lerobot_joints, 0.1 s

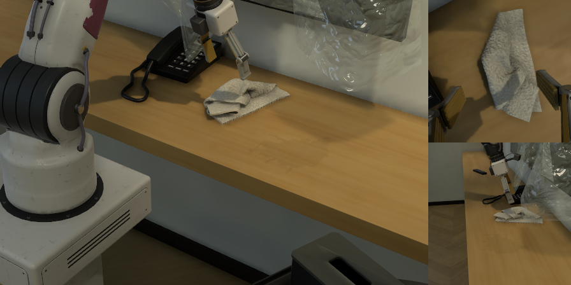R joints -8 38 101 -19 23 39, 631 44 856, 34 -9 -94, -26 -97 0, 104. Camera -637 -726 1587, 71 45 -54, 55 -84 3
{"j1.pos": -7.6, "j2.pos": 37.8, "j3.pos": 101.0, "j4.pos": -19.3, "j5.pos": 23.4, "j6.pos": 39.1, "grip.pos": 73}

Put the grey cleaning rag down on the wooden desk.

{"j1.pos": -5.1, "j2.pos": 29.8, "j3.pos": 109.1, "j4.pos": -17.1, "j5.pos": 23.3, "j6.pos": 34.7, "grip.pos": 100}
